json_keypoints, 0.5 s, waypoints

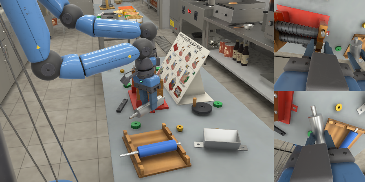R 487 -241 106, 9 -2 -100, 35 -93 5, 36. L 554 -87 125, 0 0 -100, -24 -97 0, 36. Base. Camera 103 -1089 600, 33 84 -42, 92 -38 -4
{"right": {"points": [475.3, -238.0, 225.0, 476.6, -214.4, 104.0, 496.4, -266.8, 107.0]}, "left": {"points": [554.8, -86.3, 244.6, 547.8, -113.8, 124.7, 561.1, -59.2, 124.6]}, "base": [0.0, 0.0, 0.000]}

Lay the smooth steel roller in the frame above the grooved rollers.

{"right": {"points": [477.6, -227.5, 234.3, 485.0, -222.0, 114.2, 493.0, -241.0, 115.6]}, "left": {"points": [552.6, -82.9, 289.1, 545.2, -110.1, 169.1, 559.0, -55.6, 169.0]}, "base": [0.1, 0.0, 0.000]}
